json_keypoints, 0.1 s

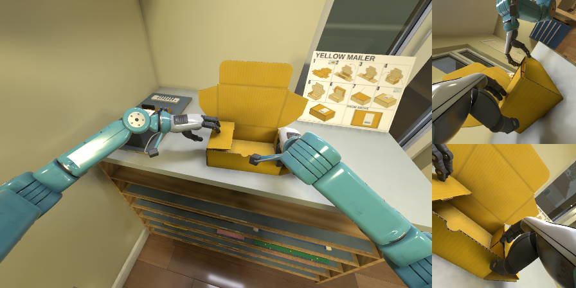R 547 -81 957, 31 -3 -95, 95 -6 31, 50, tips 15 15 125, 21 73 125, 2 88 125. L 582 154 958, 49 -41 -77, -20 80 -56, 56, tips 15 -12 124, 20 -84 125, 4 -82 125. Base. Head 14 43. Camera 168 21 1315, 71 18 -68, 25 -97 0
{"right": {"points": [510.5, -77.5, 1071.1, 514.2, -78.5, 946.2, 580.7, -83.0, 967.9], "thumb": [14.7, 15.4, 124.6], "index": [21.0, 73.0, 125.1], "middle": [2.3, 88.1, 125.0]}, "left": {"points": [522.3, 203.8, 1049.7, 573.9, 184.9, 936.4, 589.3, 124.0, 979.1], "thumb": [15.2, -11.7, 124.1], "index": [20.2, -83.7, 125.0], "middle": [4.0, -81.6, 125.1]}, "base": [0.0, 0.0, 0.000], "head": [0.251, 0.748]}

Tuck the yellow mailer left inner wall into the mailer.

{"right": {"points": [513.8, -77.5, 1063.2, 521.0, -78.9, 940.3, 573.9, -82.1, 955.8], "thumb": [15.1, 17.4, 124.1], "index": [21.0, 72.6, 125.0], "middle": [4.2, 80.9, 125.0]}, "left": {"points": [525.8, 174.7, 1051.0, 577.9, 162.6, 938.9, 591.7, 107.7, 969.6], "thumb": [15.2, -20.3, 124.1], "index": [21.2, -77.6, 125.0], "middle": [4.0, -80.1, 125.1]}, "base": [0.0, -0.1, 0.000]}
